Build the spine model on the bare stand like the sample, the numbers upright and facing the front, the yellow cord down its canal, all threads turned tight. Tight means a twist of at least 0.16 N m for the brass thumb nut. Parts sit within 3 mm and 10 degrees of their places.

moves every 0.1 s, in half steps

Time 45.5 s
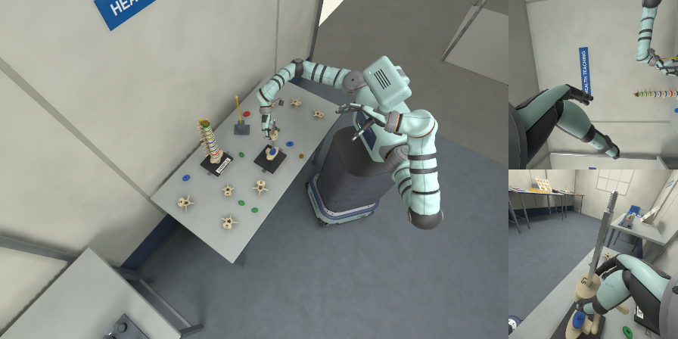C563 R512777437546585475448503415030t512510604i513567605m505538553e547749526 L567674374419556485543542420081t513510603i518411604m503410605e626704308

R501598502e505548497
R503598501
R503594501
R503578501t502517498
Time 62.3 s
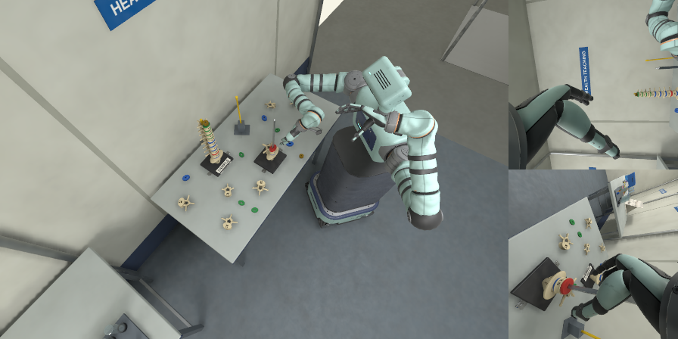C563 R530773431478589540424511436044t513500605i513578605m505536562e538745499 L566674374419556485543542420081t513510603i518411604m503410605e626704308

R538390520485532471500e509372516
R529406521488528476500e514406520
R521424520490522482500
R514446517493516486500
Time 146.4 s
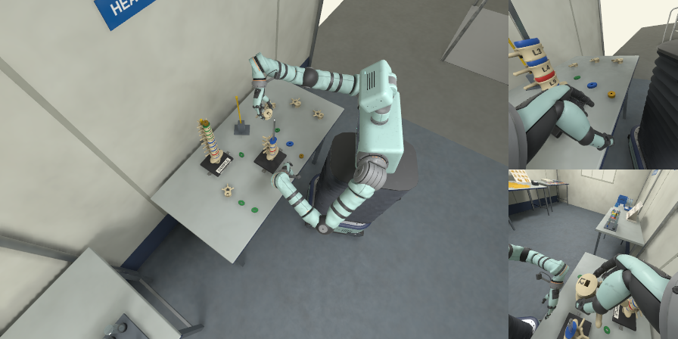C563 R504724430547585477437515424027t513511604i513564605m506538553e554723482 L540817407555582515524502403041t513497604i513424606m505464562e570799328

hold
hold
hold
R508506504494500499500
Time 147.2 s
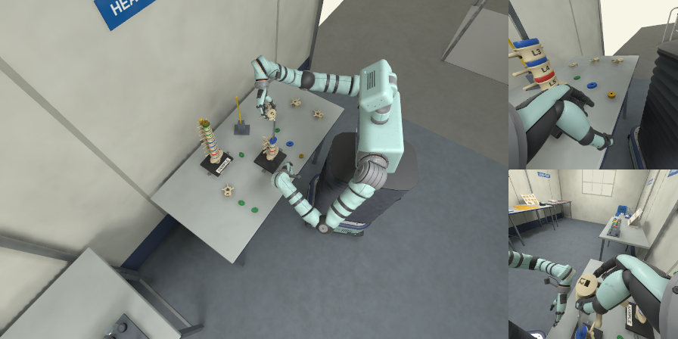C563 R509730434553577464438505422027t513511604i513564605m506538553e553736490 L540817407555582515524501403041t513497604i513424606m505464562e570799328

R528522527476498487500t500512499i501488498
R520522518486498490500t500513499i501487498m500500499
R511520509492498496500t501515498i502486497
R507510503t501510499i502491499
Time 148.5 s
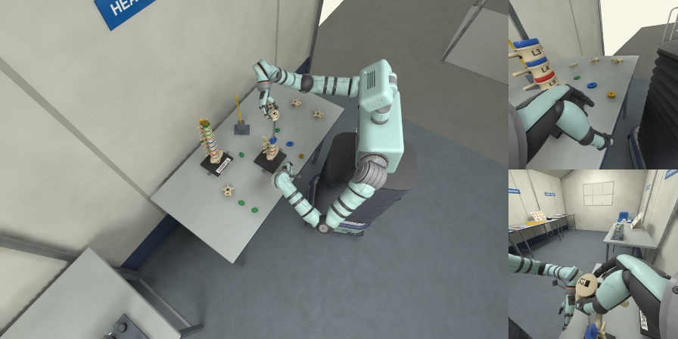C563 R512735437557570457439501420027t512511604i513564605m506538554e555747496 L540817407555582515524501403041t513497604i513424606m505464562e570799328

hold
R503496501501502502500
R504496502502502506500
R506496501504502512500
R506496501506504515500
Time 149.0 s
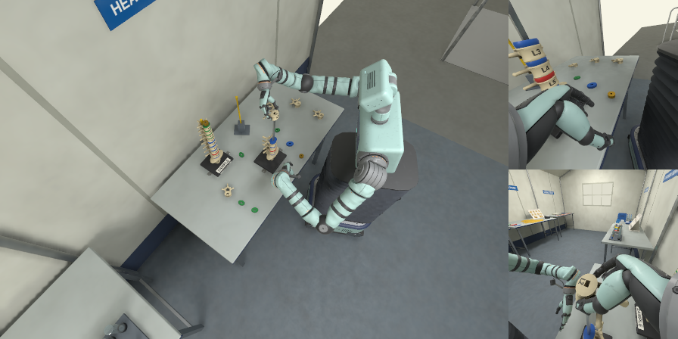C563 R512735437554573458438499421027t512511604i513564605m506538554e555748497 L540817407555582515524501403041t513497604i513424606m505464562e570799328

R506496501506504515500
R506500501504502512500
R504504502502502506500
R503508501
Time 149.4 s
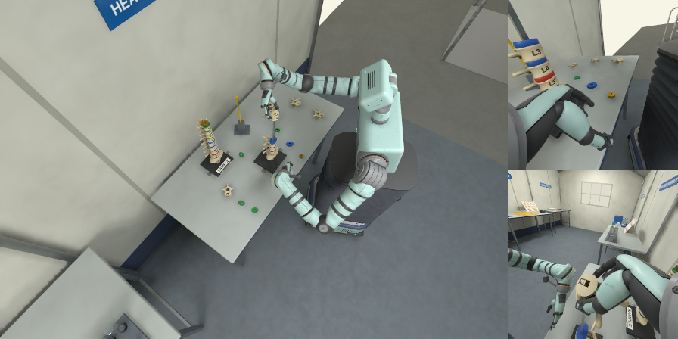C563 R512736437546579459437496423027t512511604i513564605m506538554e556749498 L540817407555582515524501403041t513497604i513424606m505464562e570799328

R503508501
R503508501
R503508501
R504508502
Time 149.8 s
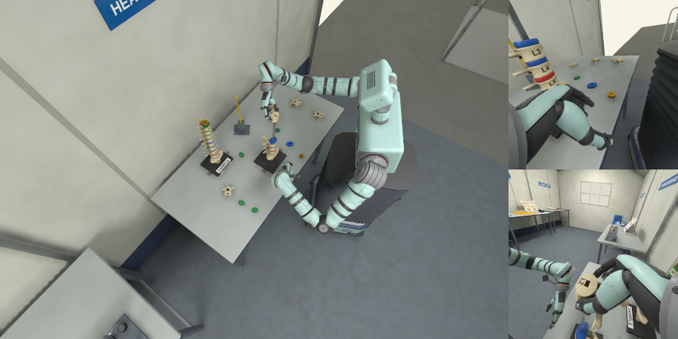C563 R512738437546579459436497423027t512511604i513564605m506538554e556751499 L540817407555582515524501403041t513497604i513424606m505464562e570799328

R504508502
R503508501
R503508501
R503508501
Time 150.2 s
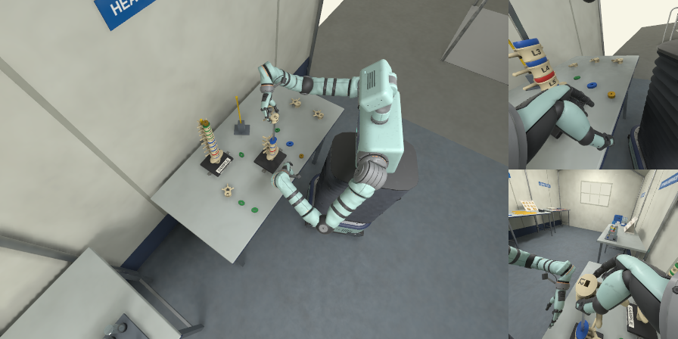C563 R512741437546579459437497423027t512511604i512564605m506538554e556753499 L540817407555582515524501403041t513497604i513424606m505464562e570799328

R503508501
R503506501
hold
hold
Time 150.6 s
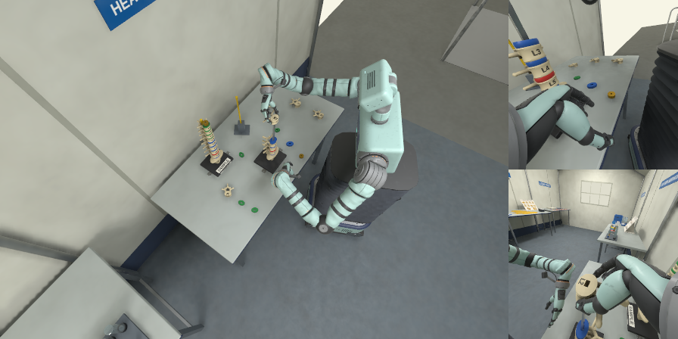C563 R512742437546579459437497423027t512511604i512564605m506538554e557755499 L540817407555582515524501403041t513497604i513424606m505464562e570799328

hold
R504524502e504526492
R504554502
R503578501
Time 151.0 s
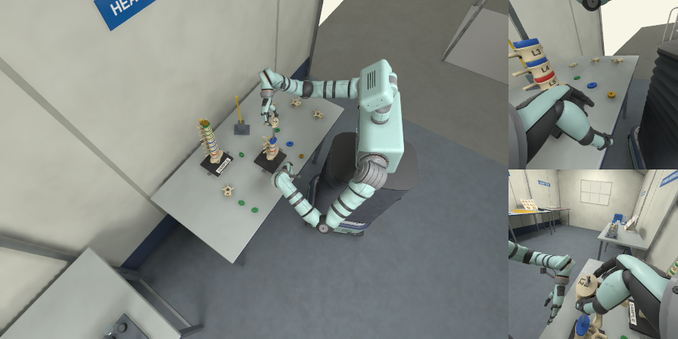C563 R512748437546579459436497423027t512511604i512564605m506538554e558760498 L540817407555582515524501403041t513497604i513424606m505464562e570799328

R504594499
R504598499
R503596501e526566485
R503582501t502510500i501491499
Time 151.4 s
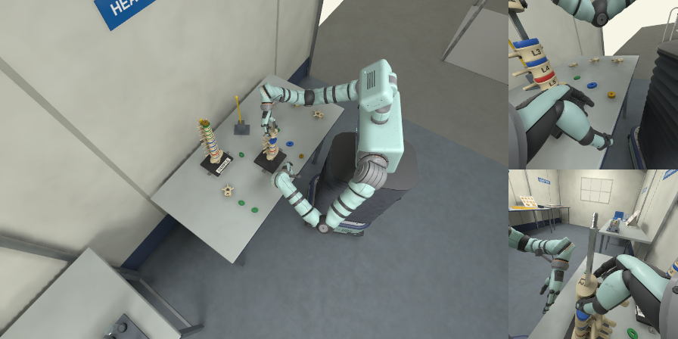C563 R512773437546578458437496423027t512511604i512564605m506538554e563775497 L540817407555582515524501403041t513497604i513424606m505464562e570799328

R504564499501500502500t502512499i501489498m500500499
R503542501t502514499i501487498
R503524501t502515498i502485497
R504510499t502513499i502487498
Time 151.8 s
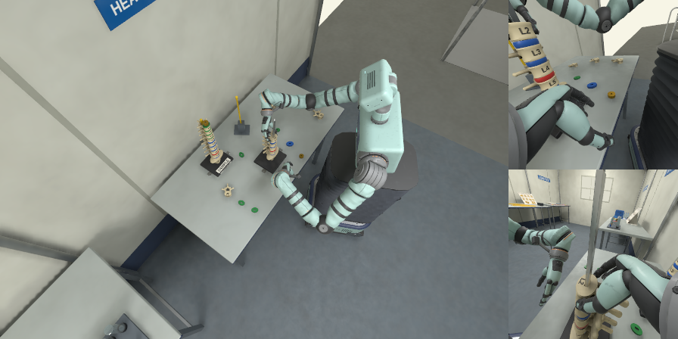C563 R512781437546579459437496423027t512511604i512564605m506538553e566781496 L540817407555582515524501403041t513497604i513424606m505464562e570799328

Rt501508499i501492499
Rt501510499i501490499
Rt501511499i502489498
R503496501t501513499i502487498
hold
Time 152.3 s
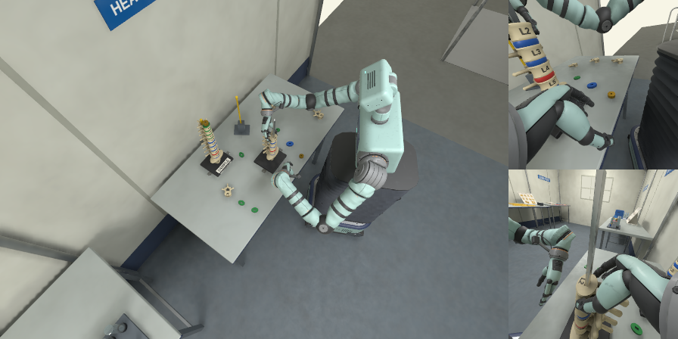C563 R512781437546579459437496423027t513511604i513564605m506538553e567781496 L540817407555582515524501403041t513497604i513424606m505464562e570799328

hold
Rt501513498
R503496501
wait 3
Rt501512499
Rt500506499i500494499
Rt500499500i500501500
hold
Rt500499500i500502500
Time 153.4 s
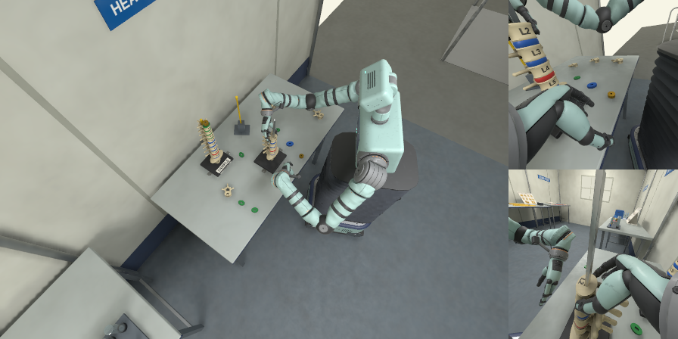C563 R512781437546579459437496423029t512510604i513566605m506538553e566781496 L540817407555582515524501403041t513497604i513424606m505464562e570799328

Rt500498500i500502500
Rt500497500i500503500
Rt500492500i500509500m500499504
Rt500492500i500510500m500500505
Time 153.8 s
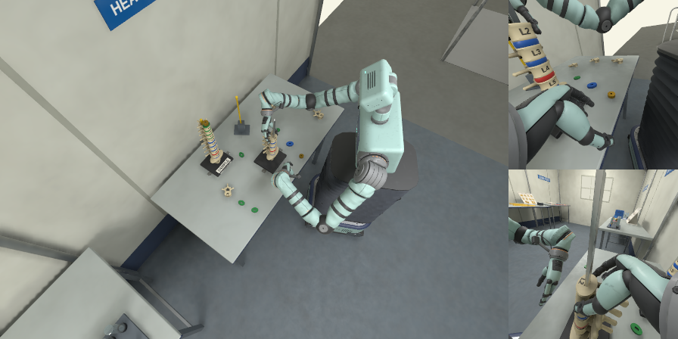C563 R512781437546579459437496423037t512505605i512572606m506537554e566781496 L540817407555582515524501403041t513497604i513424606m505464562e570799328

Ri500508500m500500506
Rm500500505
Rt500499500m500500504
Rm500500503
hold
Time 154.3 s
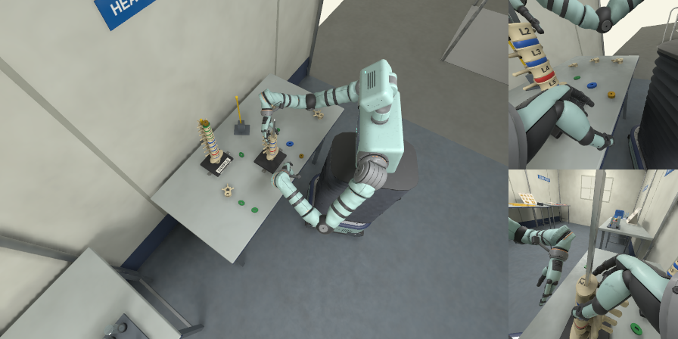C563 R512781437546579459437496423044t512500604i512577606m506537561e566781496 L540817407555582515524501403041t513497604i513424606m505464562e570799328

hold
R501486502m500500501
R499470506
R495452518500506500500
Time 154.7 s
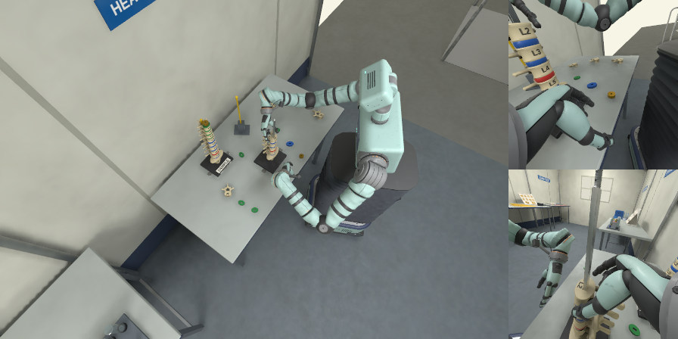C563 R511777438545579459436496423044t512501604i512577606m506537562e566779496 L540817407555582515524501403041t513497604i513424606m505464562e570799328

R492436535501518502500
R495438559503532501500
R503456585502548499500e528504566
R520492596502556499500e553534570
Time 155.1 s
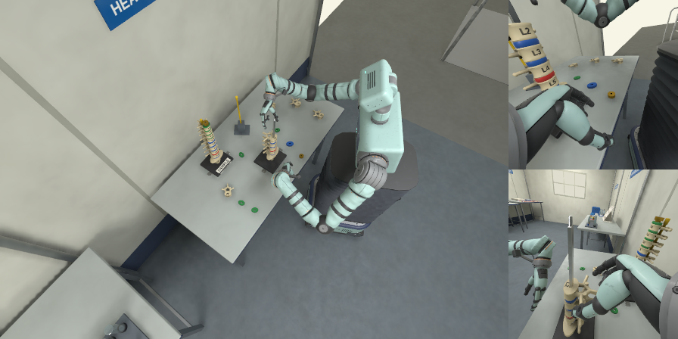C563 R509767449535580450420497440044t512501604i512577606m506537562e568776507 L540817407555582515524501403041t513497604i513424606m505464562e570799328

R536530594501554497500e577558569
R547562582498546497500e591574551
R554586565497536495500e603584529
R557600548494528495500e607584506
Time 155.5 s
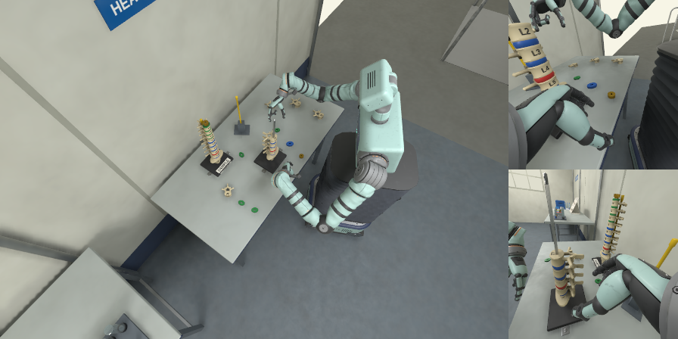C563 R519782468515578439403499475044t512501604i512577606m506537562e587792519 L540817407555582515524501403041t513497604i513424606m505464562e570799328

R557606533495520496500e608580491
R559608522493514497500e607572475
R559608518493510497500e603564463
R557606512493506497500e596554456
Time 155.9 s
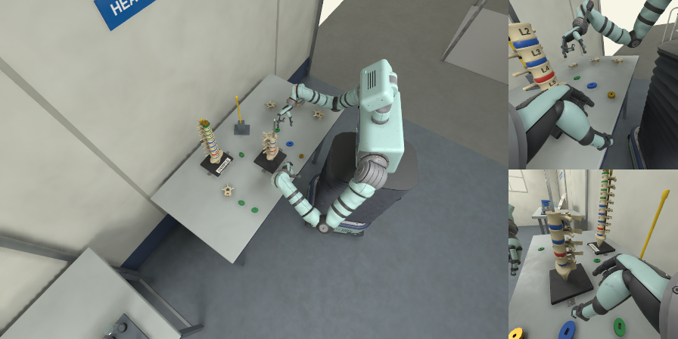C563 R532806473510574434401500485044t512501604i512577606m506537562e612808514 L540817407555582515524501403041t513497604i513424606m505464562e570799328

R552604505493502497500e585542454
R543592499494500499500e570528457
R535576495e551518462
R526556492497498499500e531512471
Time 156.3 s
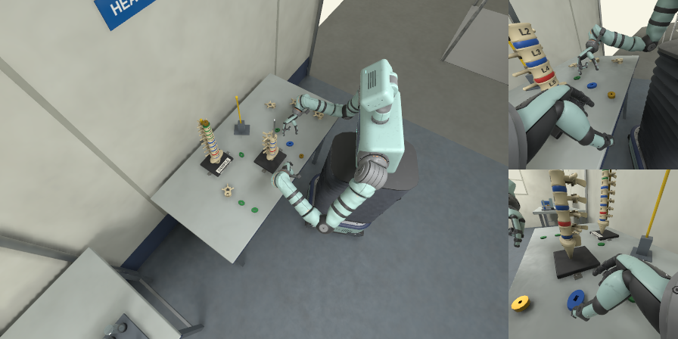C563 R540824473510572431401500486044t512501604i512577606m506537562e628815505 L540817407555582515524501403041t513497604i513424606m505464562e570798328

R516538491e516508481
R508520494e506504488
hold
hold
hold
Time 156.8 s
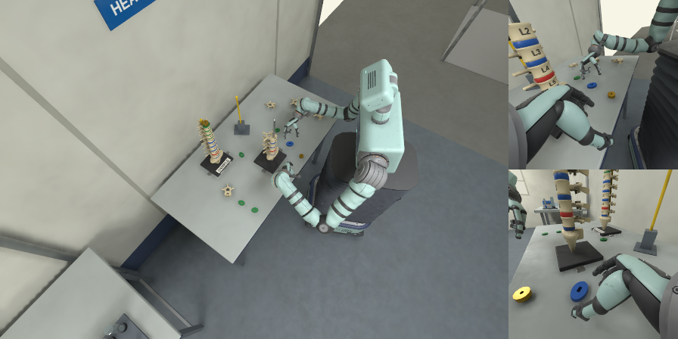C563 R542830472510571430401500485044t512501604i512577606m506537562e631816502 L540817407555582515524501403041t513497604i513424606m505464562e570799328

hold
hold
R499496498
hold
hold
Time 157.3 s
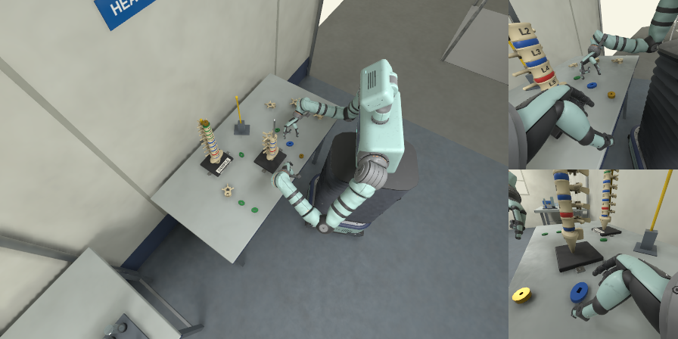C563 R542830472510571430401500485044t512501604i512577606m506537562e631816502 L540817407555582515524501403041t513497604i513424606m505464562e570799328

R502500499500502500500
R500510490500506500500t500505500i500496500
R498520480500510500500
R497528475500510500500i500496500
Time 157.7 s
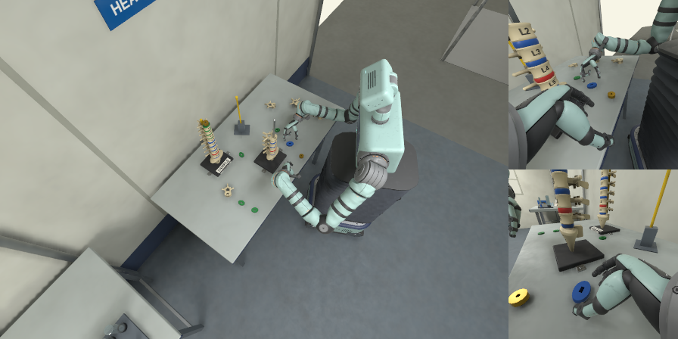C563 R541832470508571430401500489039t512504605i513574606m506537562e632817498 L540817407555582515524501403041t513497604i513424606m505464562e570799328

R496530476t500504500i500496500e504506481
R496524481i500496500e502502499
R499514488t500503500i500496500e500498507
Rt500503500i500496500
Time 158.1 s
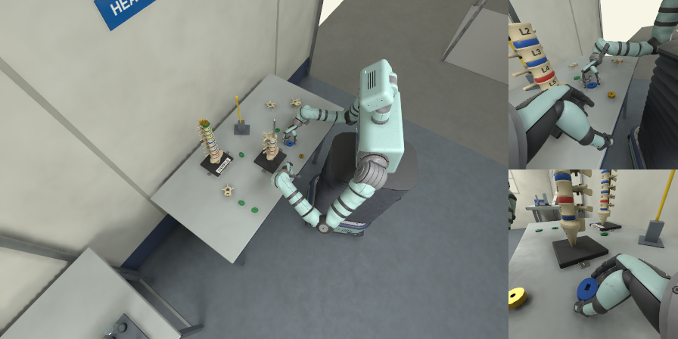C563 R540838465506571430400500492033t513507605i513570606m506537562e633818497 L540817407555582515524501403041t513497604i513424606m505464562e570799328

Rt500504500i500496500
R502500499t500504500i500496500
Rt500504500i500495500
Rt499504500i500495500
Rt499504500i500495500
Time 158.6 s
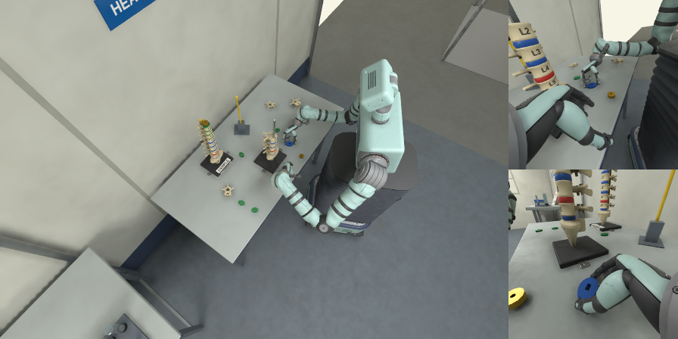C563 R540838465506571430400500492028t513511605i513566606m506537562e633818497 L540817407555582515524501403041t513497604i513424606m505464562e570799328

Rt499503500i500497500
Rt500509499i501491499m500500498
R503500501t500515498i501485497m500500497
Rt500517497i501483496
R503496501t500518497i501483496m500500497
R501486502m500500497
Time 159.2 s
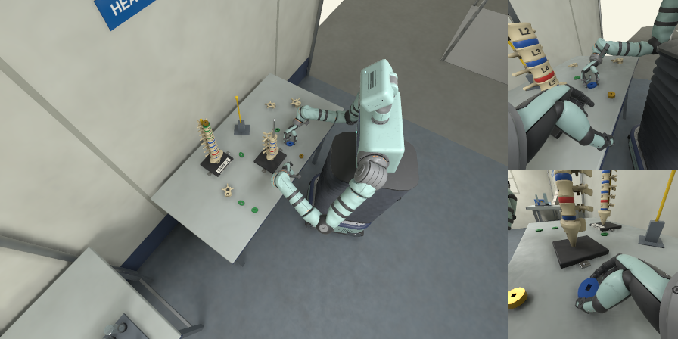C563 R540838465506571430400500492026t513512604i513564605m506537559e633818497 L540817407555582515524501403041t513497604i513424606m505464562e570799328

R498470501498498501500t500515498i501486498
R491444501497494507500t500510499i501491499m500500497
R482422503495490511500t501508499i501493499
R471402503496486515500m500500498e447486536
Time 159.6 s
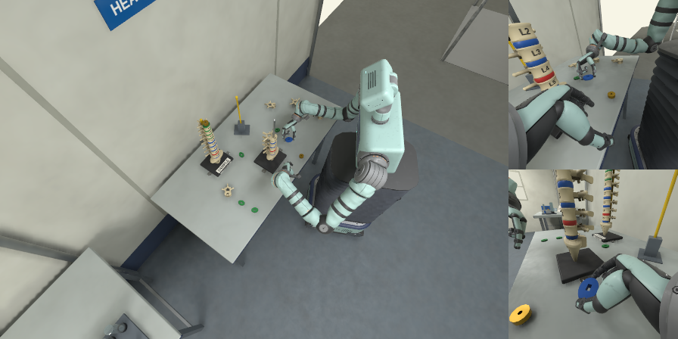C563 R537824466506570429401494486026t513512605i513565605m506537555e629816502 L540817407555582515524501403041t513497604i513424606m505464562e570799328

R465388502493482517500t501510499i501490499m500500498e431480538
R464382501491478518500t500509499i501492499e422472542
R463382499493476517500t500510499i501490499m500501498e416464541
R462382497491476516500t500512498i501489498e412458534
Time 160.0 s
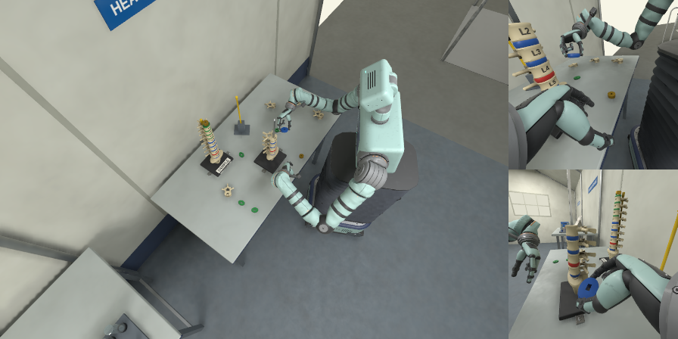C563 R528799466509567426406481470027t513512605i513565605m506538553e613810511 L540817407555582515524501403041t513497604i513424606m505464562e570799328

R462382495491478516500t501510499i501490499e410452528
R463384492492476513500t501508499i501492499e409444524
R463382489491476511500t501509499i501491499e408436518
R465382485492476510500t500508499i500492499e408428508
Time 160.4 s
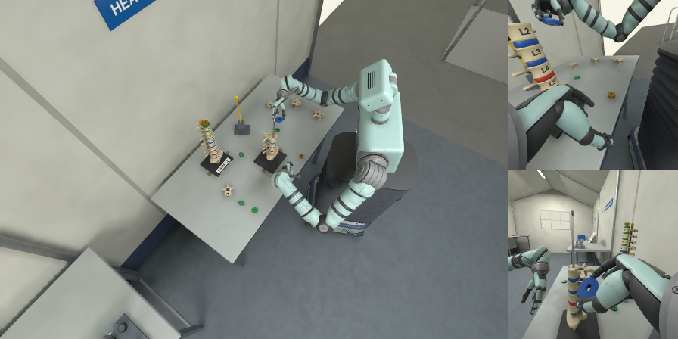C563 R520774464517564425416470456027t513512604i513565605m506538553e593798516 L540817407555582515524501403041t513497604i513424606m505464562e570799328

R465384481494474509500t500509499i500491499e410422499
R466384475496474505500t500508499i500492499e409412492
R468384468498474501500i501492499e412402485
R472386459503472498500t500510499i501490499e417390475
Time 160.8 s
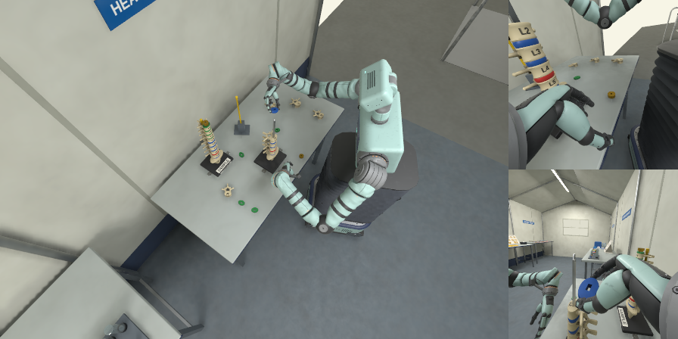C563 R513752459529563428426467441027t513512604i512565605m506538553e573778515 L540817407555582515524501403041t513497604i513424606m505464562e570799328

R476392448508472494500t500509499i501491499e422380461
R487408431518474487500t501511499i501489499
R496430420527476483500t501513498i501488498
R505466426530482484500t501514498i502486498
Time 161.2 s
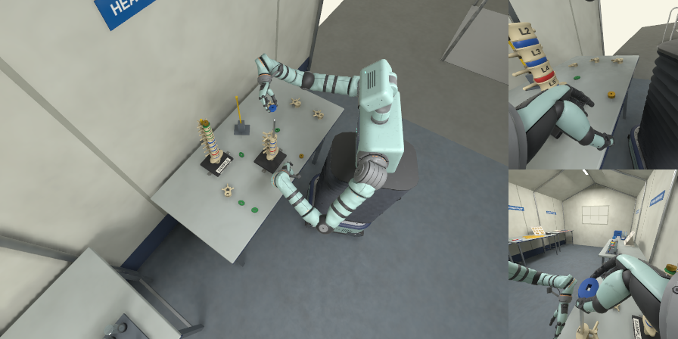C563 R510732445549567445438483423026t513512604i512565606m506538553e558751505 L540817407555582515524501403041t513497604i513424606m505464562e570799328

R511500442527490486500t501516498i502484497
R510518466519496492500t501517497i502483496
R509522484509498496500t501512498i501488498
R507514495t501508499i501492499
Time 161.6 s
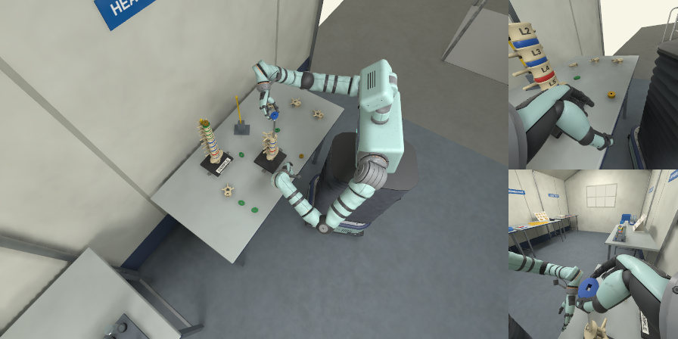C563 R512736436558570458442499419026t513512604i513564605m506538553e556745499 L540817407555582515524501403041t513497604i513424606m505464562e570799328

hold
hold
Ri500492499
hold
hold
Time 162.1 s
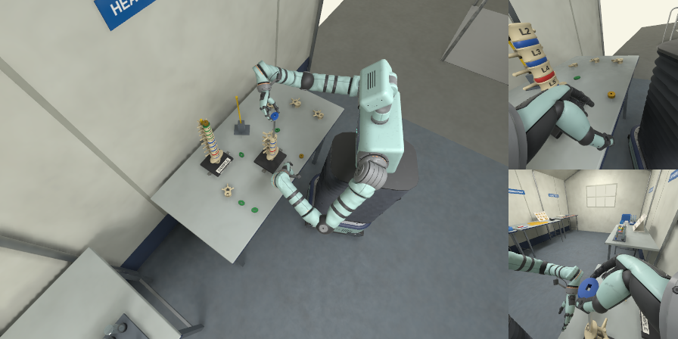C563 R512736436557570458442499419027t513512604i513565605m506538553e556746499 L540817407555582515524501403041t513497604i513424606m505464562e570799328

R502498503
R505498504
hold
hold
